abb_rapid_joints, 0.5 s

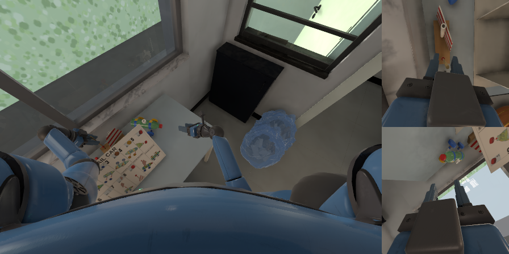R joints -16 -5 101 44 -55 158, 492 34 211, 45 72 -53, -56 69 46, 44. L joints 54 30 58 23 -97 -108, 441 567 151, 23 -35 -91, -82 -57 1, 32. Torso joints 794. Base. Camera 95 -1 941, 48 -1 -88, -2 -100 0
T_ROB_R: MoveAbsJ [-15.7,-5.1,101.1,44.2,-55.4,158.3], vmax, fine, tool0;
T_ROB_R: g_MoveTo 43.6;
T_ROB_L: MoveAbsJ [54.1,30.1,57.9,23.0,-96.9,-108.3], vmax, fine, tool0;
T_ROB_L: g_MoveTo 31.8;
Set_torso [793.9];
Set_base [0.0,0.0,0.0];

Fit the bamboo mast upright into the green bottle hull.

T_ROB_L: MoveAbsJ [54.1,30.2,57.9,23.0,-96.9,-108.3], vmax, fine, tool0;
T_ROB_L: g_MoveTo 1.6;
Set_base [-0.1,0.1,0.0];
